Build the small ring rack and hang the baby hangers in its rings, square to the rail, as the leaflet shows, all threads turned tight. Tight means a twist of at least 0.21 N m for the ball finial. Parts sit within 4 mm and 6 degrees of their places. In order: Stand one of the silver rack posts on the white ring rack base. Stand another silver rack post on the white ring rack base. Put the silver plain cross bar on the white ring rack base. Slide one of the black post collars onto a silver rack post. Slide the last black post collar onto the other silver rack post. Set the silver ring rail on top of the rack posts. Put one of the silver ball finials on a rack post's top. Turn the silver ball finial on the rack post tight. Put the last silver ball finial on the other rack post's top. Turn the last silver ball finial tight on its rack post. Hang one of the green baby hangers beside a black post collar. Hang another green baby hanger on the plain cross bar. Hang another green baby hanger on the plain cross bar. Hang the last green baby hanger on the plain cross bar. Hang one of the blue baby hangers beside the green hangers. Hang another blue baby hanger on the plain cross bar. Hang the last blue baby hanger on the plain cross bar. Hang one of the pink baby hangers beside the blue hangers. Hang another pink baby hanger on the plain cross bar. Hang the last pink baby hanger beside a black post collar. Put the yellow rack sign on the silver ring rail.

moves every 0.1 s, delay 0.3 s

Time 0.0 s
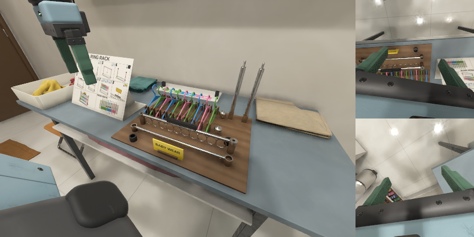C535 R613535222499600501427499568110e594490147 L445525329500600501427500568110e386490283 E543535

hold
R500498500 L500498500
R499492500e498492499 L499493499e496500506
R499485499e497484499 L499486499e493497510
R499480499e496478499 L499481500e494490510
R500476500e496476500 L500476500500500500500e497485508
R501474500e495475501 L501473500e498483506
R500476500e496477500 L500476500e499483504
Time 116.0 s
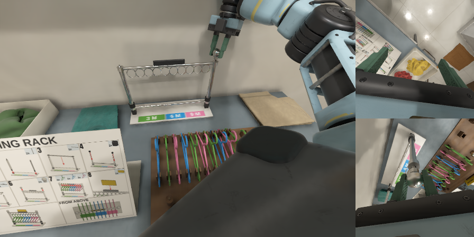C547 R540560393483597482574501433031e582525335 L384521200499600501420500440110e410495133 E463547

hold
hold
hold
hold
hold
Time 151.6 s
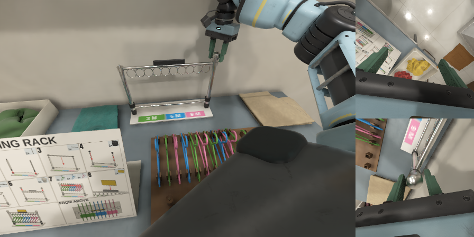C547 R541562394498600499416499555041e586525333 L384521200500600501420500440110e410494133 E463547

R500501500500445500500
R500499500500445500500
R500500500500445500500
R499500501501445500500e500499500
R500501500501445500500
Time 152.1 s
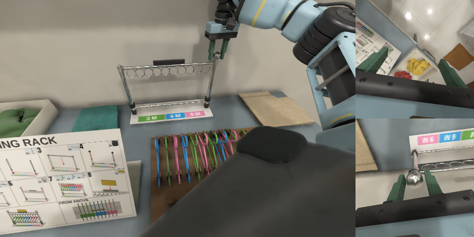C547 R541563394498600499410498456041e586526334 L384521200499600501420500440110e410495133 E463547

R500500500500444500500
R500501500500444500500
R499499501500445500500e499497499
R500500500500445500500
R500499500501444500500
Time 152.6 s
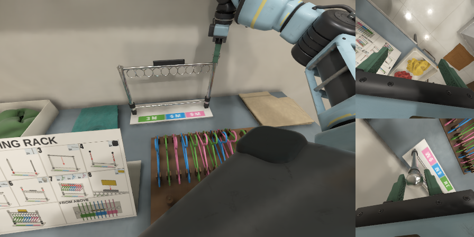C547 R541563394498600499493499400041e586527334 L384522200499600501420500440110e410495133 E463547

R501500500501449500500
R500500500500468500500
R500500500500488500500
hold
R500500500500500500488
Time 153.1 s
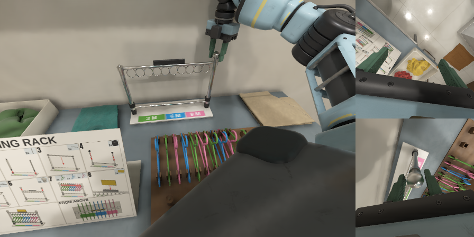C547 R541562394498600500574501432041e586527334 L384521200499600501420500440110e410494133 E463547

hold
hold
hold
hold
hold
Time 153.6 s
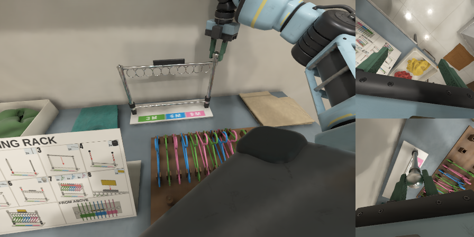C547 R541562394498600500574501433032e586527334 L384521200499600501420500440110e410494133 E463547

R500500500500523500500
R500500500500546500500e500498500
R500500500500555500500
R500500500500556500500e499496500
R500500500499556500500
R500500500499555500500
R500500500500555500500
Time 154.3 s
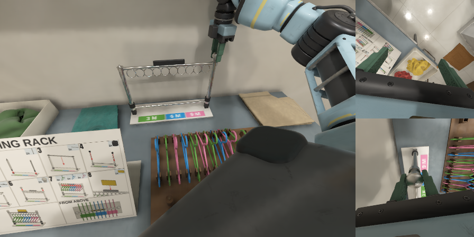C547 R541563394499600500509500400032e586526334 L384521200499600501420500440110e410495133 E463547

R500500500500556500500e501498499
R500500500500556501500
R499500500500555501500
R500500500499555500500e499499500
R500500500499556500500
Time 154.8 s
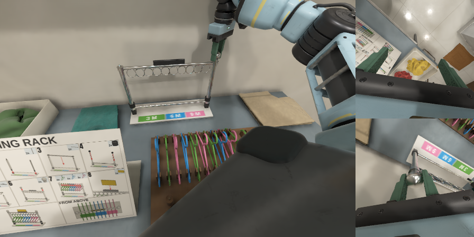C547 R541563394498600500419499442032e586526334 L384521200499600501420500440110e410495132 E463547

R500500500500556500500
R500500500500555501500e501499500
R500501500500555501500
R500501500500555500500e501498499
R499501500500555500500
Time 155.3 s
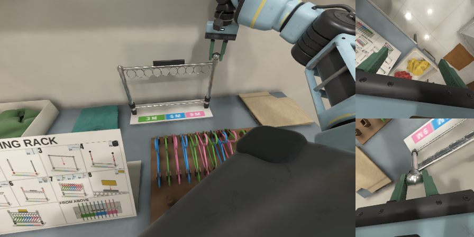C547 R541563394498600499413498549032e586526334 L384522200499600501420500440110e410495133 E463547

R499501500500556500500
R500500500500500500500
hold
hold
R500500500
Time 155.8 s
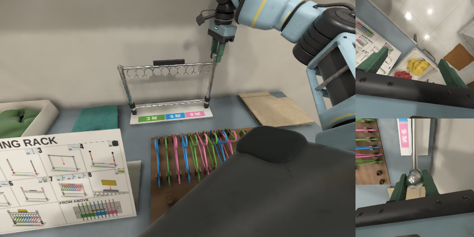C547 R541563394498600500458499591032e586526334 L384522200499600501420500440110e410495133 E463547

hold
R500500500500500500490
R500500500500500500490
R500500500500500500490
R500500500500504500500
R500500500500509500500
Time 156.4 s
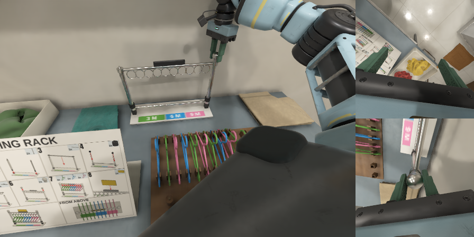C547 R541563394498600500448499586031e586526334 L384522200499600501420500440110e410495133 E463547

R500500500500513500500e500495499
R500500500500515500500
R500500500500516500500
R500500500500515500500
R500500500500511500500
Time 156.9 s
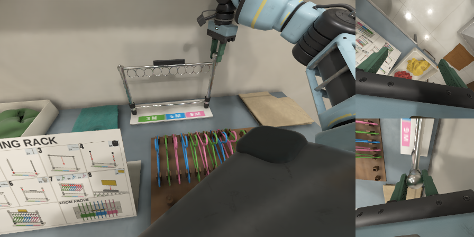C547 R541563394498600500461499592031e586525333 L384522200499600501420500440110e410495133 E463547

R500500500500506500500
hold
hold
R500500501500501500516
hold
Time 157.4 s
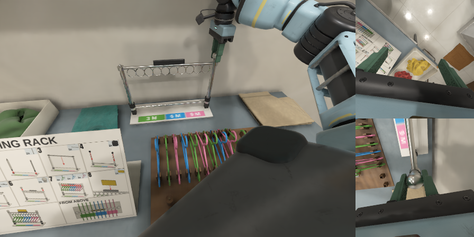C547 R541563394498600500478500597031e586525333 L384521200499600501420500440110e410495133 E463547

R500500500
hold
R500498500
R500491500
R500482500
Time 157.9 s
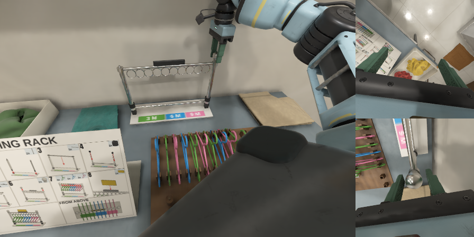C547 R541563394498600500478500598047e586525333 L384521200499600501420500440110e410495133 E463547

R500471500499499500500
R502464501499497500500
R508467504500490500500
R515477507500482500500
R522492509500476500500
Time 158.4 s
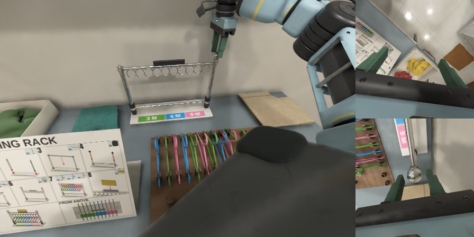C547 R541552394498600499476500597047e582521333 L384521200499600501420500440110e410495133 E463547

R526508511500471500500
R526528514500469499500e510511500
R523544515500467500500e512516501
R522551511500466500500
R524550503501465500500
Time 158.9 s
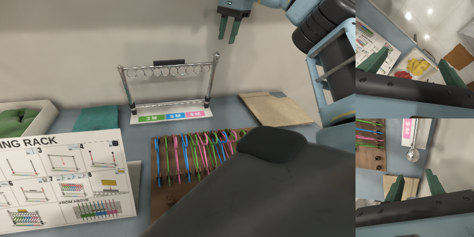C547 R551549399498600499440499580047e583521333 L384522200499600501420500440110e410495133 E463547

R528544487501465500500
R531537471500466500500
R533530458500468500500
R532523453500470500500
R528516454499475500500
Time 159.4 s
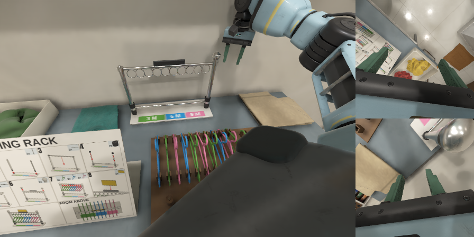C547 R565574399499600499404499529047e601533328 L384522200499600501420500440110e410495132 E463547

R522511460499481500500
R515507471499488500500
R509503483499493500500
R504501493
hold
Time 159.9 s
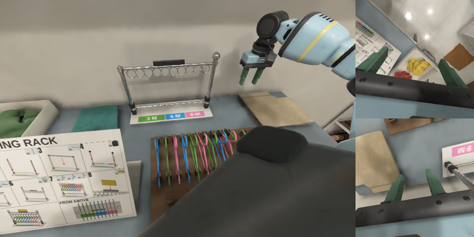C547 R580584376499600500401499483047e622542311 L384522200499600501420500440110e410495133 E463547

R500500500500500500500
hold
hold
hold
B501502499
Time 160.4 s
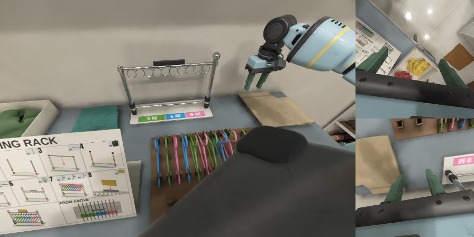C547 R581585373499600500402499479047e624542310 L384522200499600501420500440110e410495133 E463547

B503506496
B505510494
B507514492
B509517490
R499500500 B510520487
B512524485
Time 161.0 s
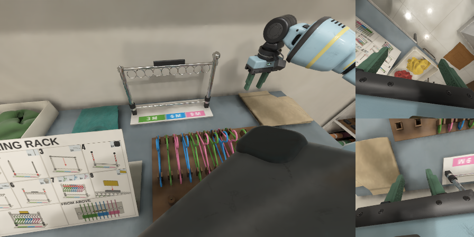C547 R581585373499600500402499479047e624542310 L384522200499600501420500440110e411495132 E463547

B514527484
B515529482
B516531481
B517534480
B518536478
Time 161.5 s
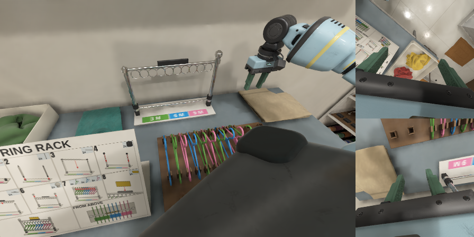C547 R581585373499600500402499479047e624542310 L384522200499600501420500440110e410495133 E463547

B519536477
B520537477
B520538477
B520539477
B520538477
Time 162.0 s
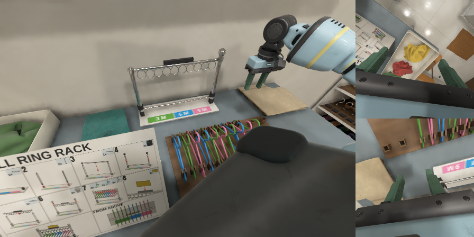C547 R581585373499600500402499479047e625542311 L384522200499600501420500440110e413495132 E463547

B520537477
B519536477
B518535478
B517534479
B516532481
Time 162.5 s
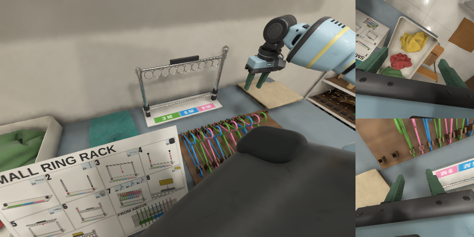C547 R581585373499600500402499479047e624542310 L384522200499600501420500440110e410495133 E463547

B515529483
B514526484
B512523485
B510520487
B508516490
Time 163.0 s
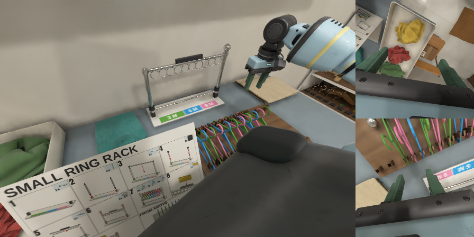C547 R581585373499600500402499479047e624542310 L384522200499600501420500440110e410495133 E463547

B506513492
B505510495
B503506497
hold
hold
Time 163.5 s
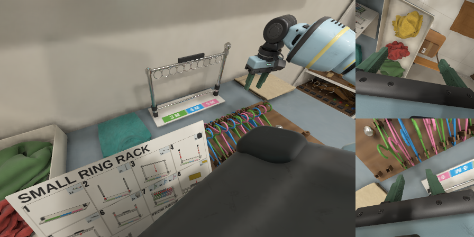C547 R581585373499600500402499479047e624542310 L384522200499600501420500440110e410495133 E463547

R506501500500497500500
R511502500500493500500
R521504499500486500500
R531506498500479500500
R543509496500472500500
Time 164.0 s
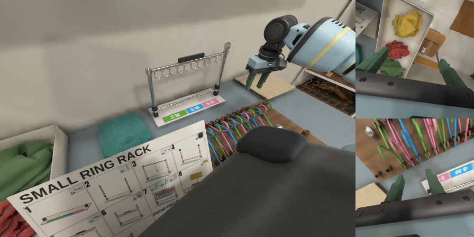C547 R583585373499600500403499474047e624543309 L384522200499600501420500440110e410495132 E463547

R550511495500467500500
R552514493500464499500
R550518490500463499500e513510475
R542523485500462500500
R532529481500462500500
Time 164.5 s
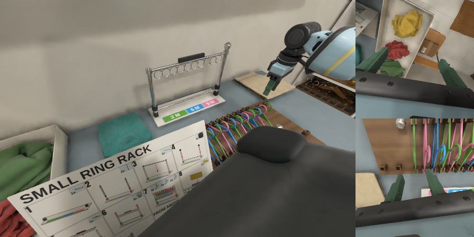C547 R606590371499600500430500429047e632546299 L384522200499600501420500440110e410495133 E463547

R521534476500463500500
R511537473500464500500e510509472
R505534474500469500500
R501528478500475500500
R500520484500483500500
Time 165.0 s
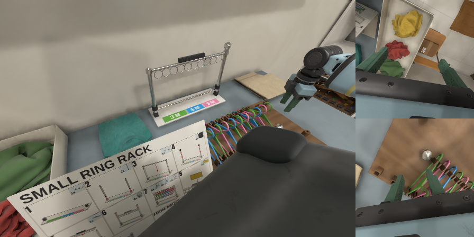C547 R622607360499600500492500400047e638550284 L384522200499600501420500440110e410495133 E463547

R500512491500490500500
R500505496500495500500
hold
hold
hold
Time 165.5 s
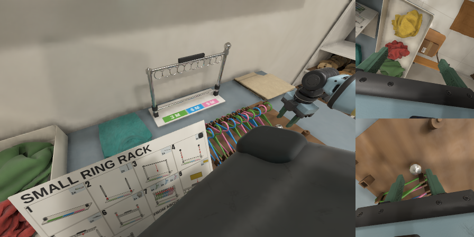C547 R622616353499600501521501402047e640551278 L384522200499600501420500440110e410495133 E463547

R500506500
R500514500
R500523500e499504502
R499528500e498507504
R499525501
R500517501
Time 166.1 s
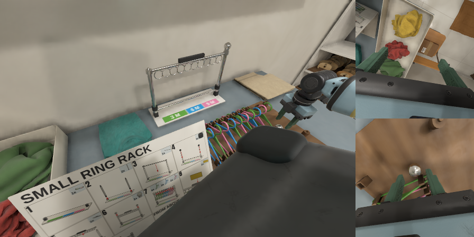C547 R622620353499600501520501402047e640552279 L384522200499600501420500440110e410495133 E463547

R501509500
hold
hold
R500500500500500500460
R500500500500500500460
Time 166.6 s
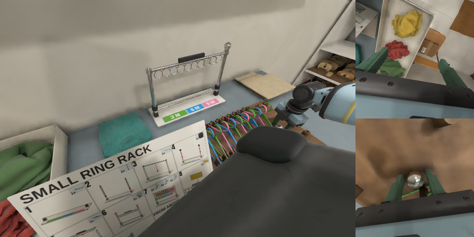C547 R622630353499600501520501402047e639553281 L384522200499600501420500440110e410495133 E463547

R500500500500500500460
hold
R500499500
R500492500
R499483499
R495470498
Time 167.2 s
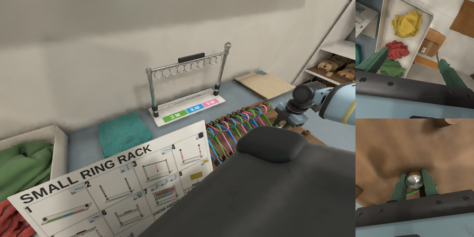C547 R622630353499600501520501402031e639553280 L384522200499600501420500440110e410495133 E463547

R489460495500498500500e503498490
R475456488500496500500e503498490
R462459482500494500500e502498493
R452466478500492500500e501499497
R447472477499492500500e499499505
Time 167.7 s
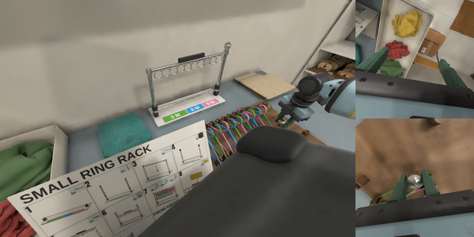C547 R619616351499600501522501403031e640552276 L384522200499600501420500440110e410495133 E463547

R444476477499491500500e497497513
R442479478499490501500e495495520
R441481478499490501500e492494527
R440481480499490500500e489493535
R439481483500490501500e482492543
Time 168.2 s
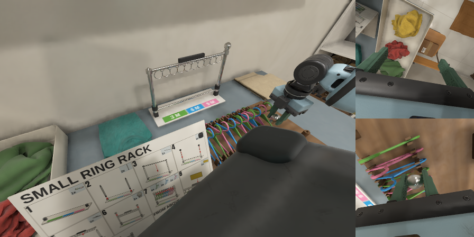C547 R592599339500600501537501407031e639550280 L384522200499600501420500440110e410495133 E463547

R438482486500490501500e475489550
R438481490499490500500
R438479494499489500500
R438479498500489501500
R438478503500489501500
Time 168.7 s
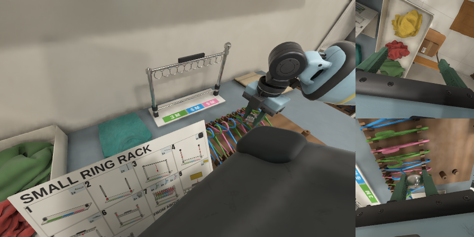C547 R560589330500600501553501415031e628544304 L384522200499600501420500440110e410495133 E463547

R439477508500489501500
R440477512500489500500e443477535
R442477516500489500500e442478528
R443476520500489501500e444480521
R445477524500489501500e444484516
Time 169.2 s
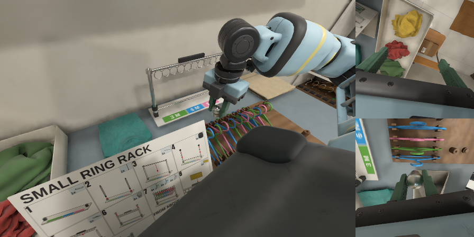C547 R527577331500600500569500428031e600533329 L384522200499600501420500440110e410495133 E463547

R447478529501489500500e447485511
R450481535501489500500e448488507
R453484540501489501500e450490503
R459488545500490501500
R465491548501492500500
